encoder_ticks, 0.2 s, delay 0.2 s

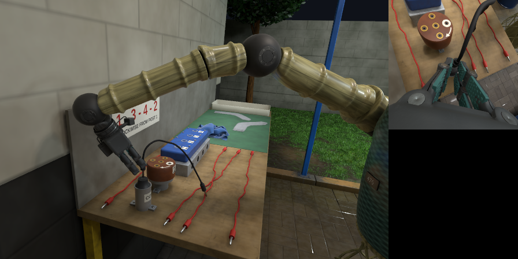R joints 116 -16 8 49 -14 -96 156, 877 -18 167, -38 -39 -84, -71 71 -1, 15. Torso joints 585. Camera 597 643 520, 14 -94 -31, -99 -16 5
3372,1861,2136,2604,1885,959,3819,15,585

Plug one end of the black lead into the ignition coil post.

3362,1860,2133,2603,1886,968,3821,0,585
